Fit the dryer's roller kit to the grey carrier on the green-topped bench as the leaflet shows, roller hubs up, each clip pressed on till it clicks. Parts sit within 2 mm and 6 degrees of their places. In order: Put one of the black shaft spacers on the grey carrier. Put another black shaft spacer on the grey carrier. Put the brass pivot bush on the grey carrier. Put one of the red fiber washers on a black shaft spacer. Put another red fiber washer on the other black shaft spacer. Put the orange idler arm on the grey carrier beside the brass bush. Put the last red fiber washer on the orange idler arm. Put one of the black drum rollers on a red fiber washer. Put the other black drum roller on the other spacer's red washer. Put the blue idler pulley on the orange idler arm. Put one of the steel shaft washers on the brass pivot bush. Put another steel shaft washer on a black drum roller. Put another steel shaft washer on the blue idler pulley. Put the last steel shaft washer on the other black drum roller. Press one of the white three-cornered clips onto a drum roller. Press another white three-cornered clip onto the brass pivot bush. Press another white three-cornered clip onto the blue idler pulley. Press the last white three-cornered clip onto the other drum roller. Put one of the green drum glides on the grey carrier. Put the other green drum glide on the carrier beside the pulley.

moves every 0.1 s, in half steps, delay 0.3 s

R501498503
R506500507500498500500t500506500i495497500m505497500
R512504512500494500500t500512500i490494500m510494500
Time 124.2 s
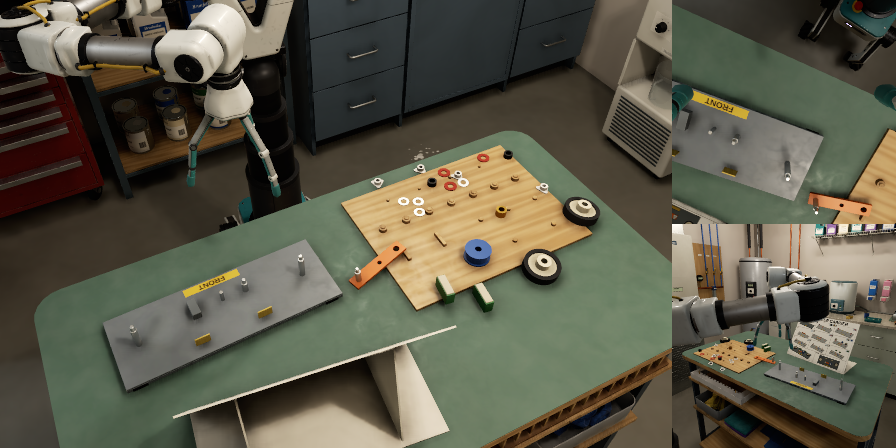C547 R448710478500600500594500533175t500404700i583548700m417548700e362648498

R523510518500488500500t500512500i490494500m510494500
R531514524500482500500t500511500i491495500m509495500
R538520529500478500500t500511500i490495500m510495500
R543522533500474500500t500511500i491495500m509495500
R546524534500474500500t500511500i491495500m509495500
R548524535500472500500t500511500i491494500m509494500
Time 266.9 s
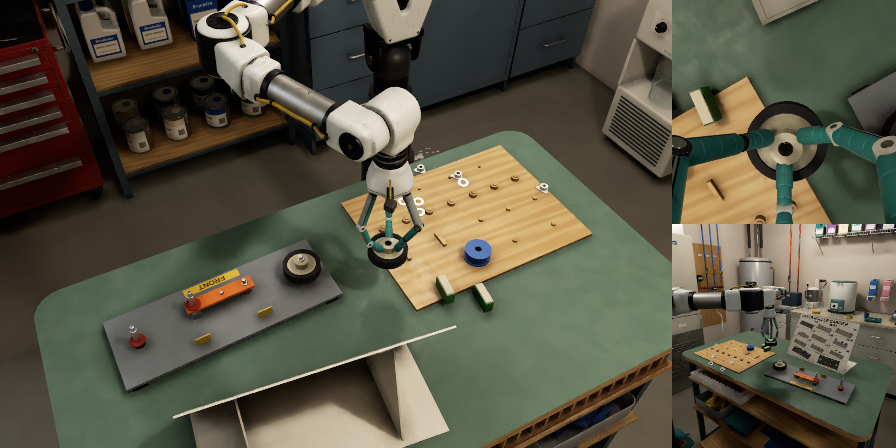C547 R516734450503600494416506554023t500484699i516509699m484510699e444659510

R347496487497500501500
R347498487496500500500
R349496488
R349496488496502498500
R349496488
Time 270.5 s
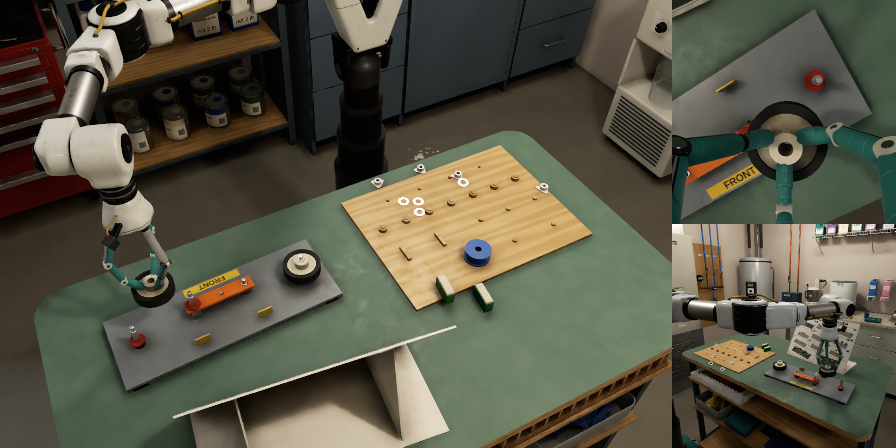C547 R406735429505599489416510554023t500484699i516510699m484510699e389662526

hold
hold
hold
hold
hold
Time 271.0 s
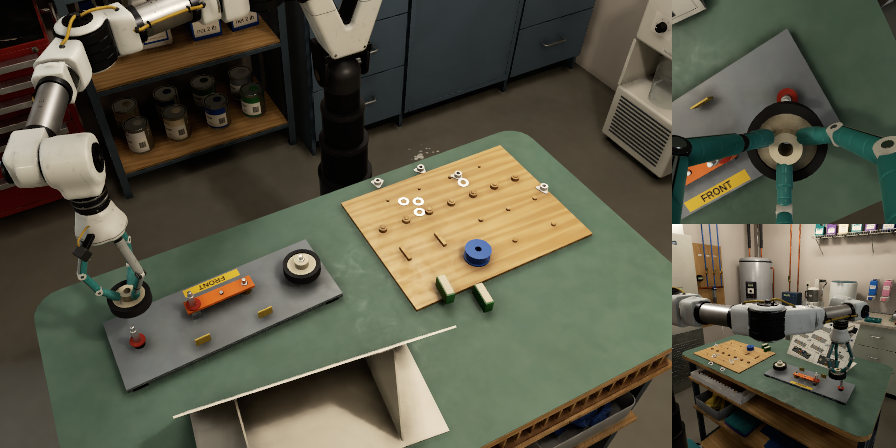C547 R400734426504599489416510553023t500484699i516510699m484510699e381662523

hold
hold
hold
hold
hold
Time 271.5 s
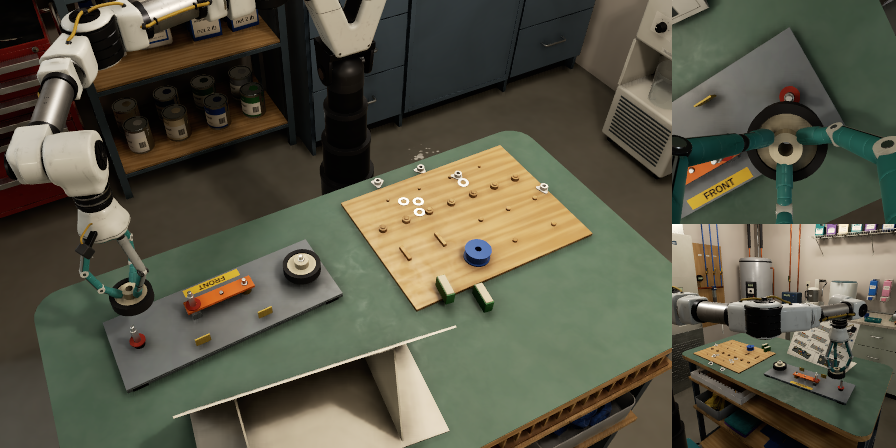C547 R399734425504599489416510553023t500484699i516510699m484510699e381662523

hold
hold
R500504488503500499500
R500512472
R500518459505500498500
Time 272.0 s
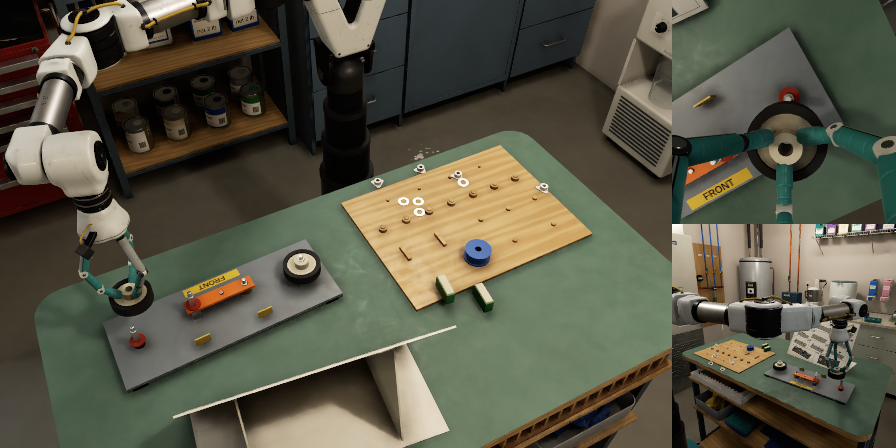C547 R399734425504599489416510553023t500484699i516510699m484510699e381662523

R500522454505500498500
R499520461
R499520469503500499500
R501520482
R501520494
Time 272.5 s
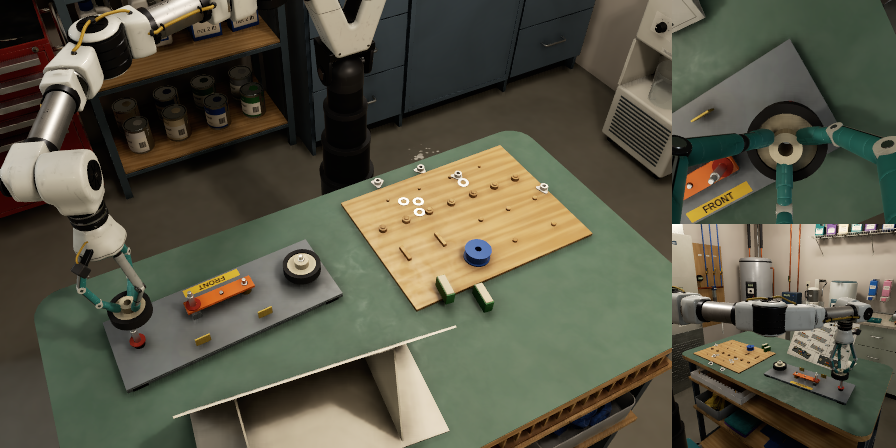C547 R399738419506600492416509554023t500484699i516510699m484510699e386663516

R502518501
R501516503
R503516504
R503518504
R503520504
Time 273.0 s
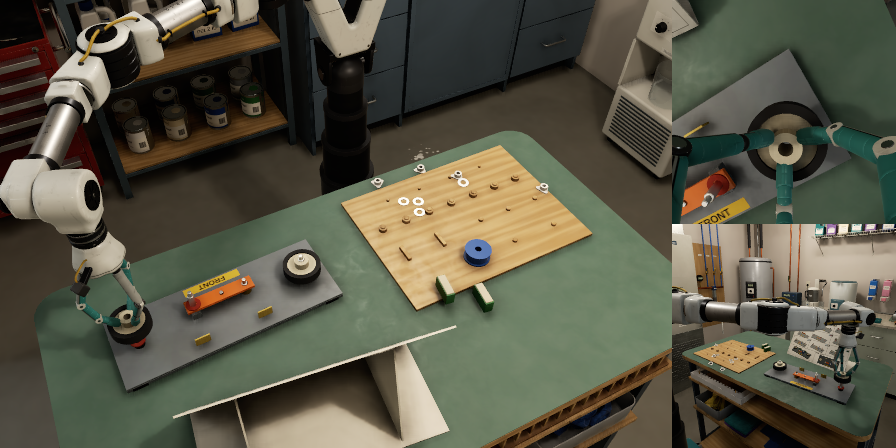C547 R399743416506600493416509554023t500484699i516510699m484510699e391664511

R503524504
R502530505
R502534505
R501530503
R503524504
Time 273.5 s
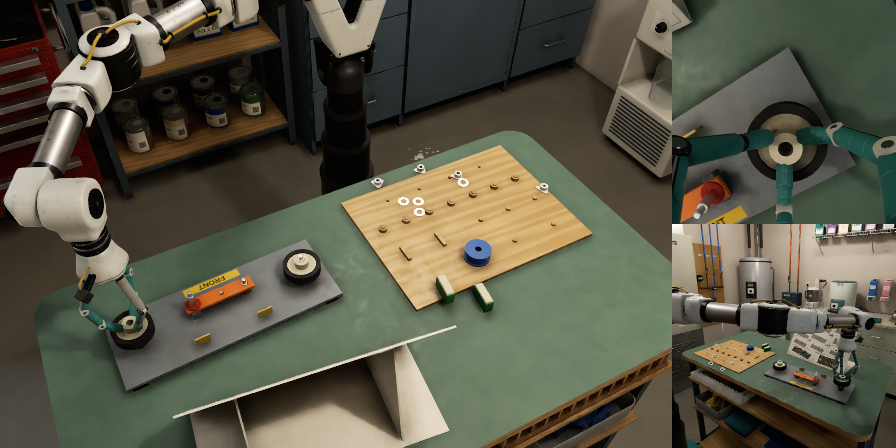C547 R399748416506600493416509554023t500484699i516510699m484510699e391666511

hold
hold
Rt499512497m522488491
hold
hold
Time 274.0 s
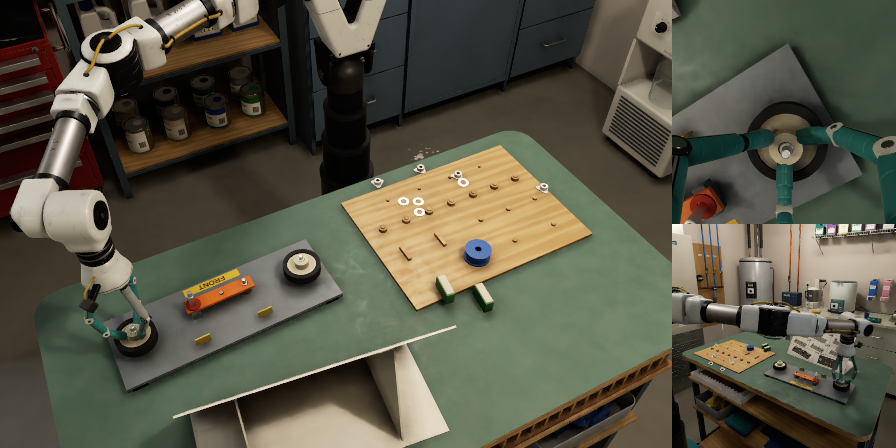C547 R399753415506600493416509554023t500484699i516510699m484510699e392667510

hold
R500496504
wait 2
R500496504t499506498i491496497m511494496
Rt500501500i499500500m500500501
Rt500499500i501501500m499500500
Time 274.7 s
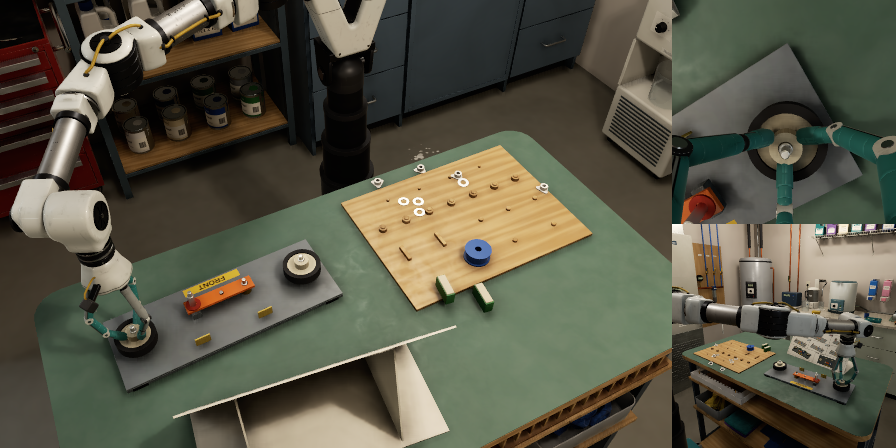C547 R399753415506600493416509554023t500484699i516509699m484510699e392667510

Rt500498500i501501500m499501500
Rt500498500i502501500m499501499
Rt500497500i502501500m498501500
Rt500491500i507504500m493503500
Rt500486500i512507500m489506500
Rt500483500i515508500m486508500
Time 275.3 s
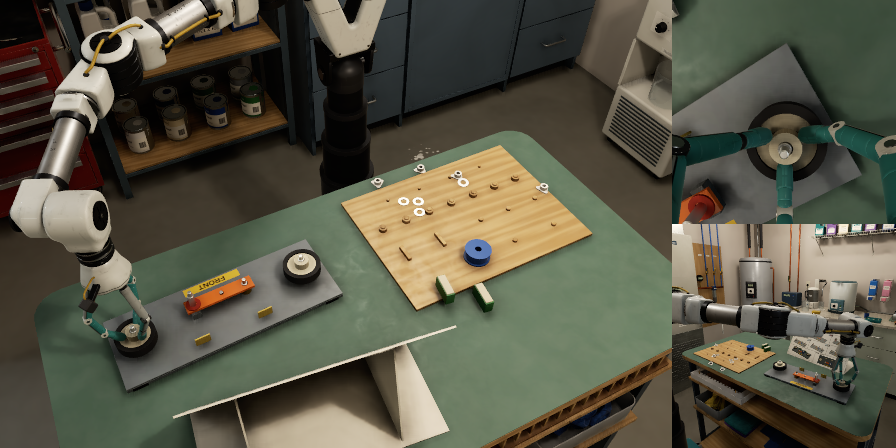C547 R398753415506600493416509554029t500480699i519511699m482512700e391667510

Ri510505500
Ri504502500m492504500
Rm494503500
hold
hold
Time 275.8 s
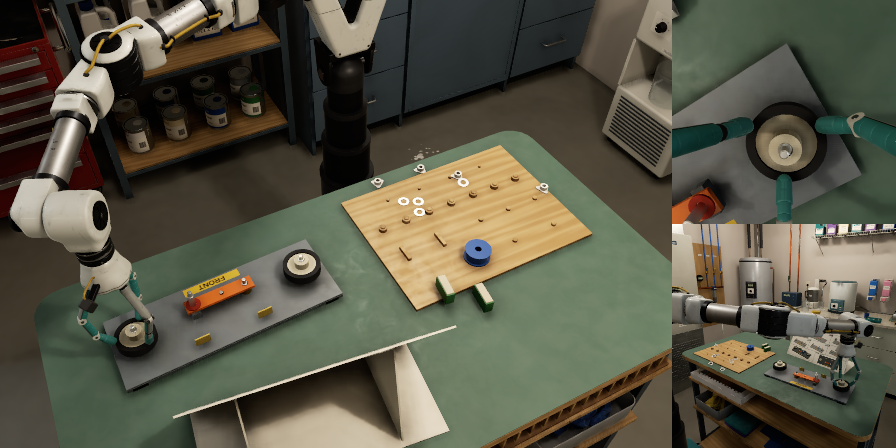C547 R398753415506600493416509554064t500461699i534519699m468519699e392667510

R502482505m501500500
R502460505m502499500
R520442509
R552434518500500500500
R588442531502500501500
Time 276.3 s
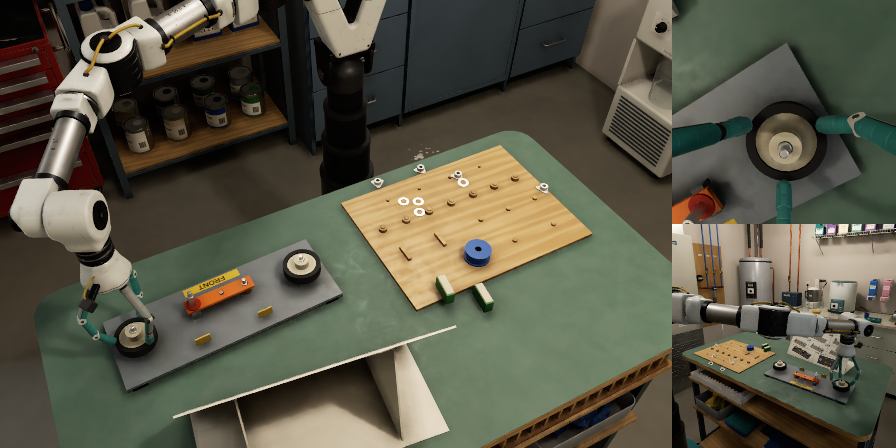C547 R398751416506600493416508554067t500461699i534520699m465520699e391667511

R615456540
R632472547503500502500
R643482548
R646488550e513492485
R649492549502500501500e521496480
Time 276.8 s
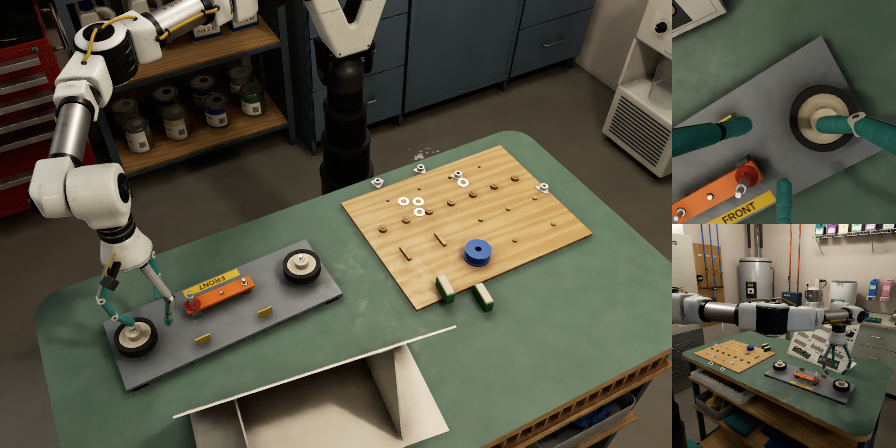C547 R414742420505600493416508554066t500461699i534520699m466520699e389664513

R648496551502500501500e525494475
R648498551e534502469
R646498550502500501500
R646496550503500502500
R646496550
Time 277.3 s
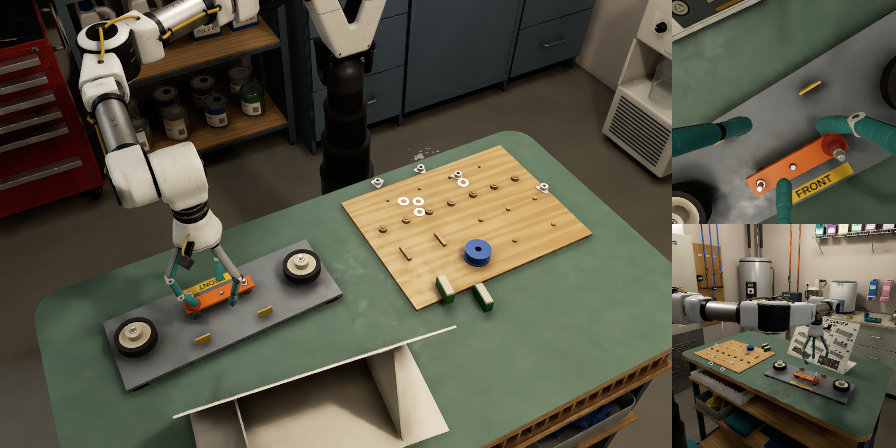C547 R440741429504600494416506554066t500461699i534520699m466520699e391663510

R646496550
R646498550
R646498550503500499500e569502454
R646498550e580500451
R646496550502498501500e584498453
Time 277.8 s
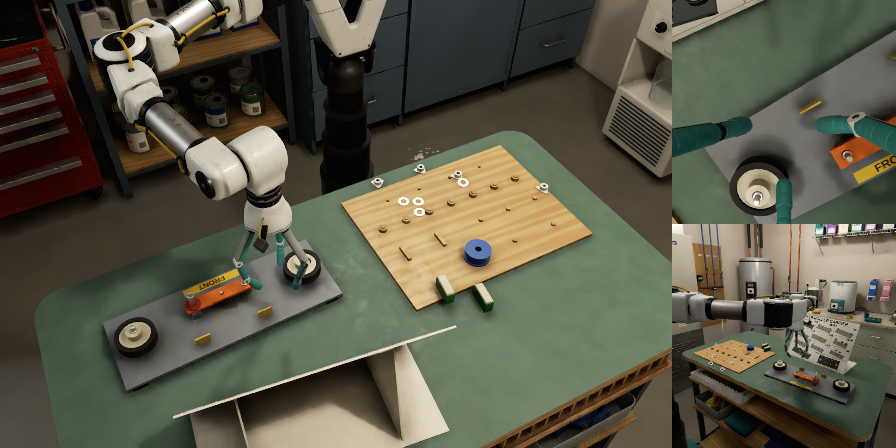C547 R469741438503600496416504554066t500461699i534520699m466520699e401664503

R646496550502500501500e593500453
R646496550502500501500e595502457
R646496550502500501500e606502459
R646498550
R646498550502500501500
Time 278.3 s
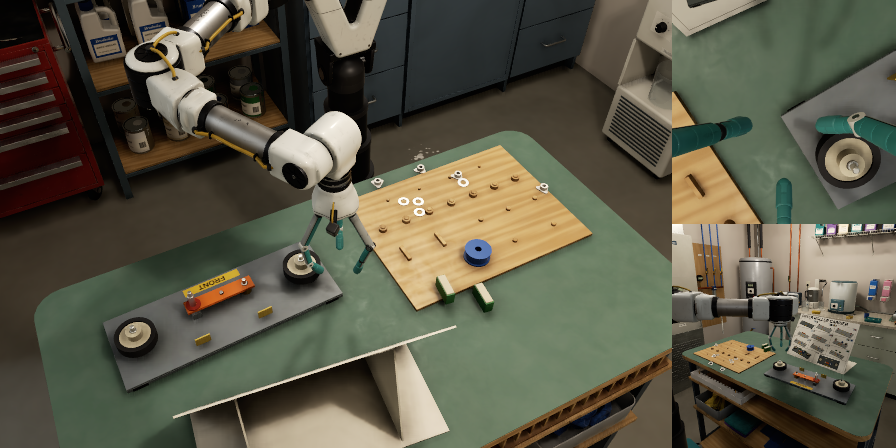C547 R501741448502600497416503554066t500461699i534520699m466520699e421663491

R646498550502500501500
R646498550
R646496550502500501500
R646498550
R646502550
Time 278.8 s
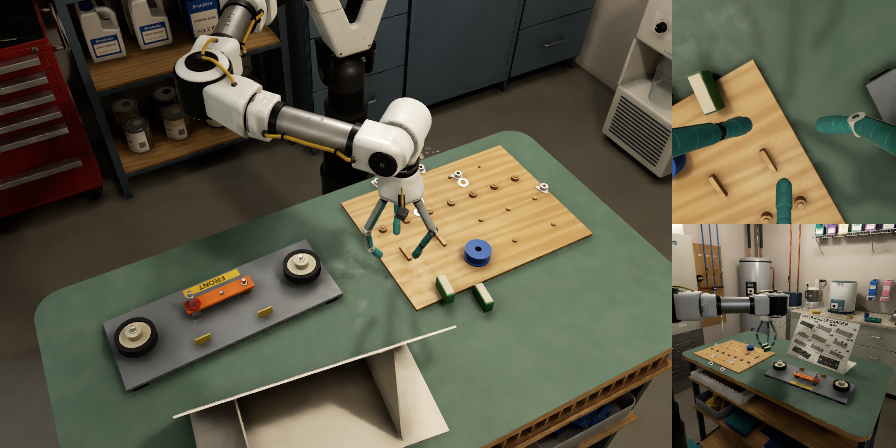C547 R529741457501600499416501554066t500461699i534520699m466520699e444664484

R640510549500500500500
R627516544
R603524537500500500500
R576532529
R547530519
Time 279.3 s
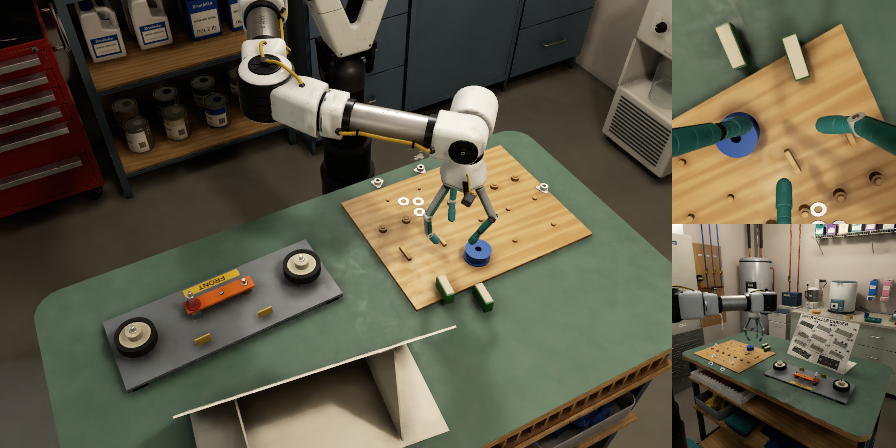C547 R555742465500600500416500554066t500461699i534520699m466520699e466665483

R524520511
hold
hold
hold
hold
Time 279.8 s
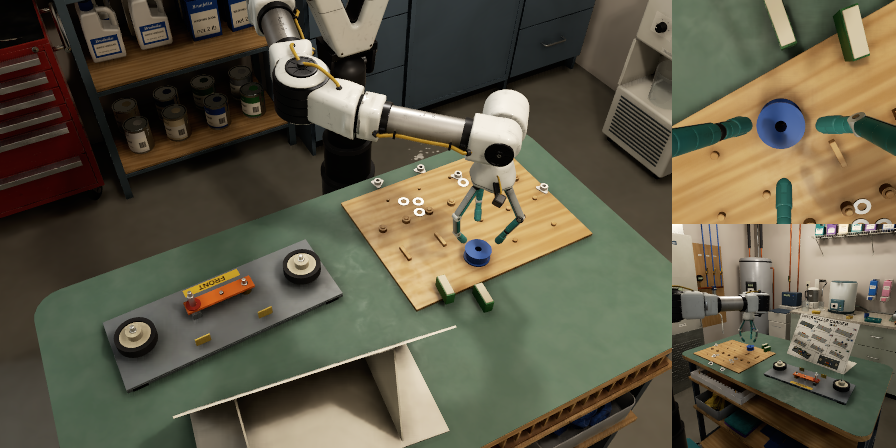C547 R568747469500600500416500554066t500461699i534520699m466520699e480668486

hold
R501498503
R502500501
hold
hold
R501498503
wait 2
R499508502
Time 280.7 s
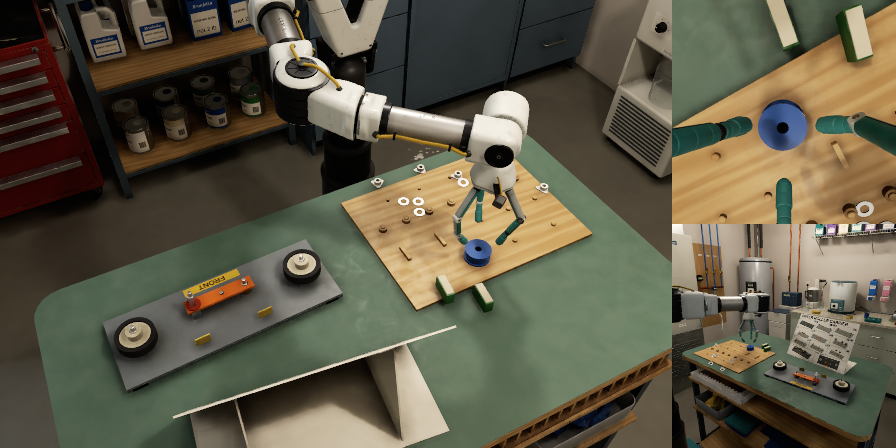C547 R568748469500600500416500554066t500461699i534520699m466520699e480668486

R499522502
R499534502
R501542503500498500500
R501544503
R503542504
R501534503
R501524503
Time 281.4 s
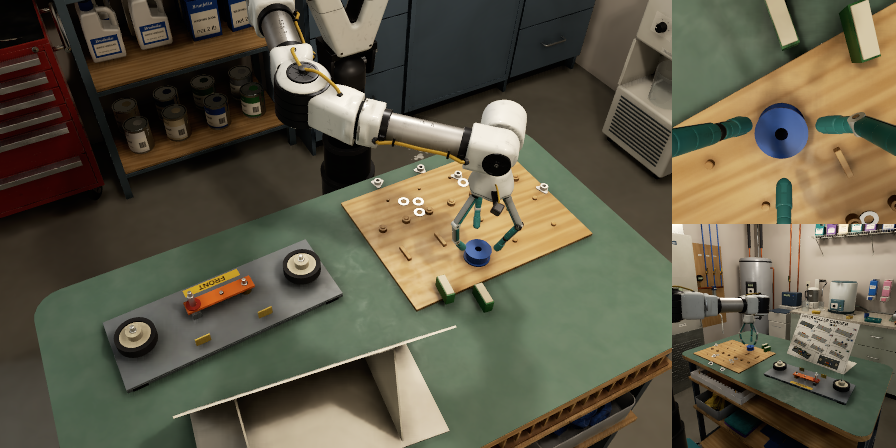C547 R567753469500600500416500554066t500461699i534520699m466520699e480671486

hold
hold
hold
hold
Rt500505500i496498500m504498500
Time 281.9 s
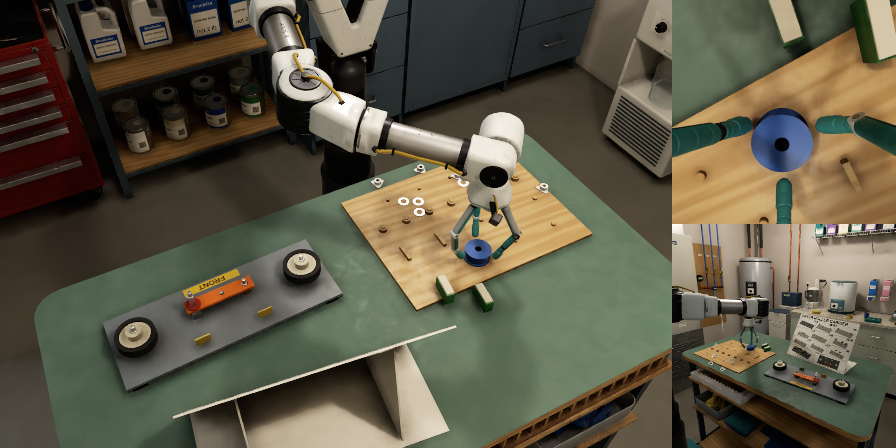C547 R568759469500600500415500553066t500461699i534520699m466520699e481674487

hold
Rt500505500i496498500m504498500
Rt500505500i496498500m504497500
Rt500505500i496498500m504497500
Rt500499500i496498500m504497500
Rt500499500i501500500m501500500
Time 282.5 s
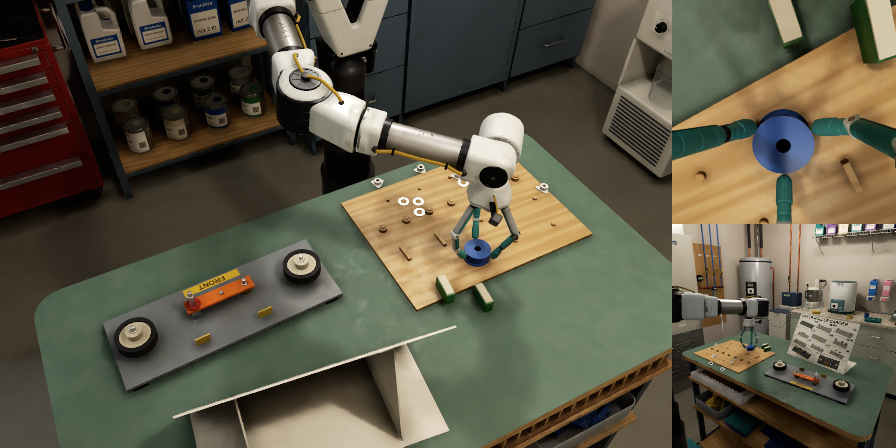C547 R568759469500600500415500553055t500466700i530517699m470517699e481674487

Rt500506499i495497499m506497499
Rt500512497i489493497m512494497
Rt500515497i483490496m516491496
hold
Rm516491496
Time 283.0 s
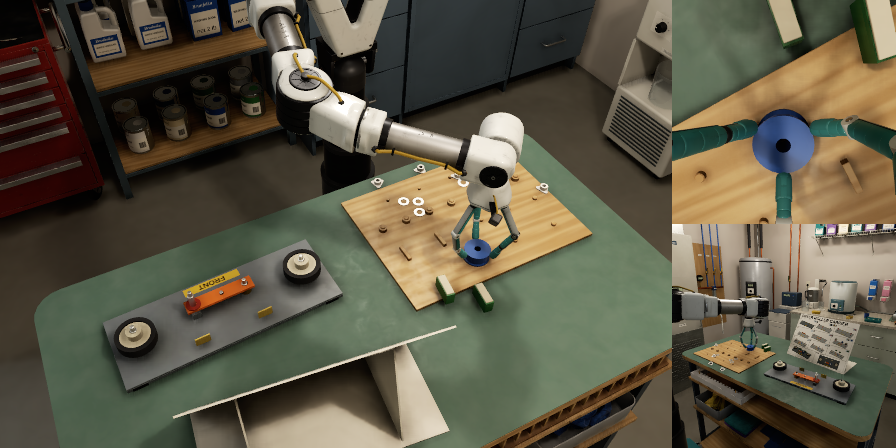C547 R568759469500600500415500553051t500468699i528516699m473516699e481674486

Rt500512497i484492496
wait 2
R500474504
R498448503
R490416501
R474396497e472444489
R443392491
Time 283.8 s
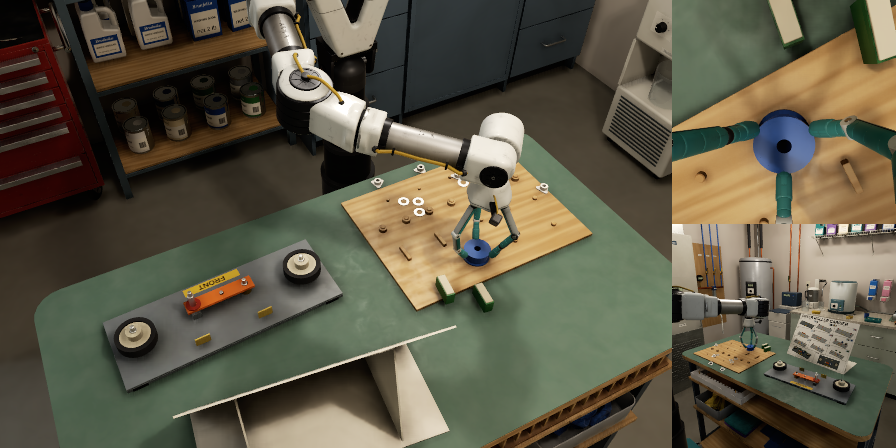C547 R568758469500600500415500553050t500469699i528516699m473515699e480673486

R412400485
R385424481
R366446477
R358468475t500511498i483492496m517492495
R353482475
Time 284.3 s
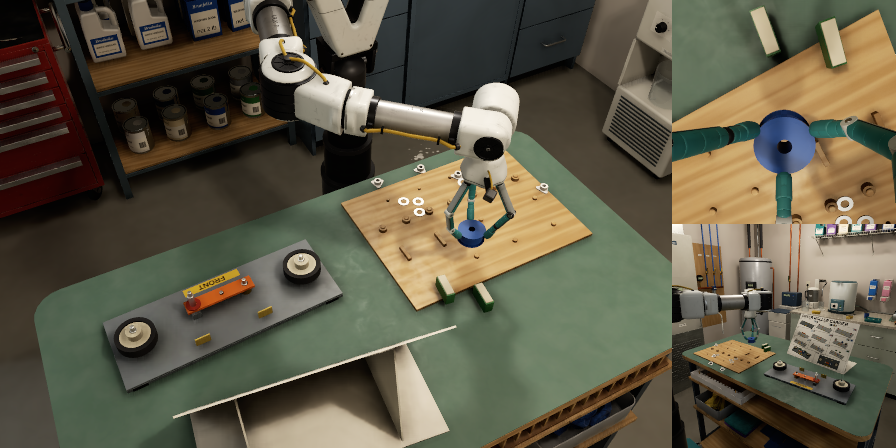C547 R558739467500600500415501553050t500469699i528516699m473516699e468663484

R352492474
R352496474501500503500
R352498474
R352498474
R352496474
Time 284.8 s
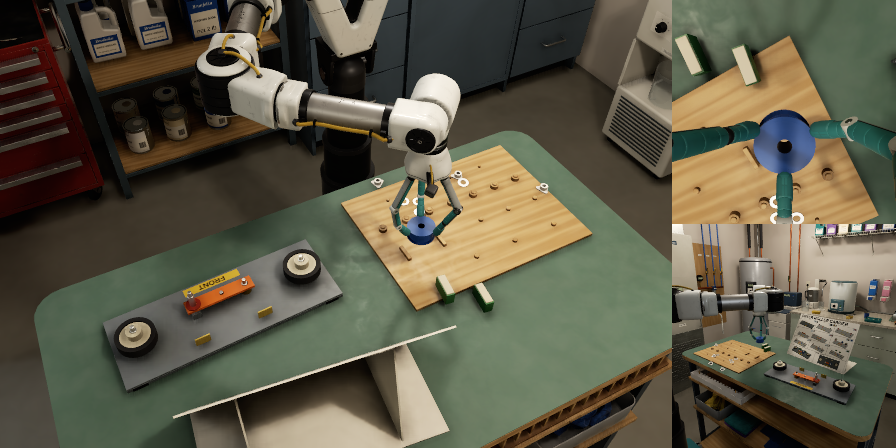C547 R533734462501600500415501553050t500469699i527518699m474516699e446661484

R352496474e380496547
R352496474i484490496
R352496474
R349498475
R350498473
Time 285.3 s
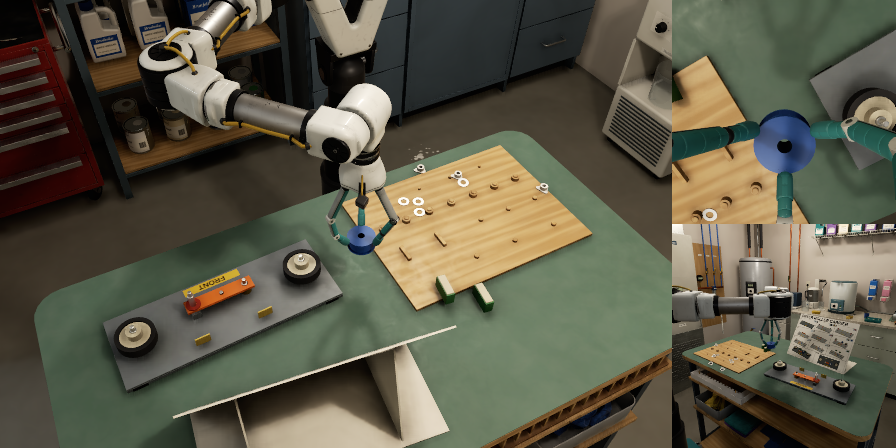C547 R503734456500600500415500553050t500469699i527518699m474516699e421662491

R352498474501500503500
R352498474
R352496474
R350496473
R350496473
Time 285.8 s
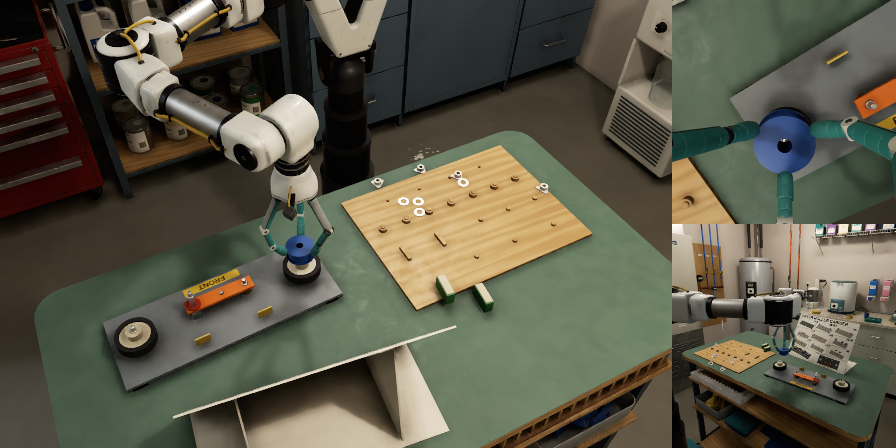C547 R470734450500600500415500553050t500469699i528517699m474516699e398662505

R352496474
R361498477
R376496481
R399496484
R422496488
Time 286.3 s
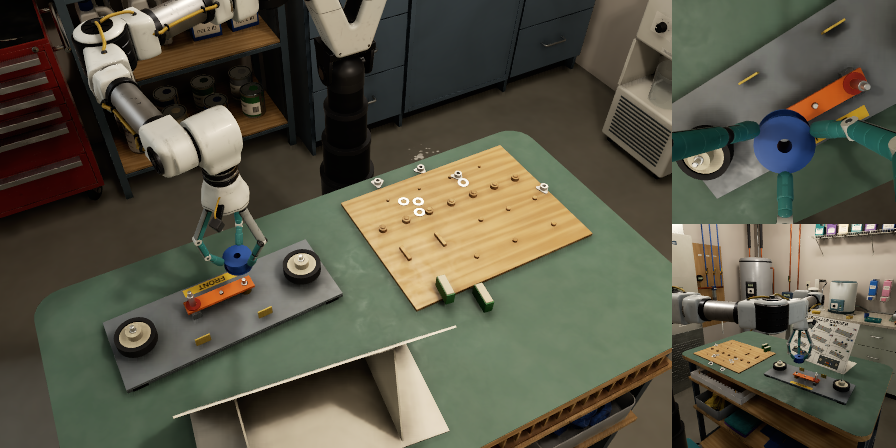C547 R443734445500600500415499553050t500469699i528517699m474516699e388662514

R453496494
hold
R493496501
hold
hold
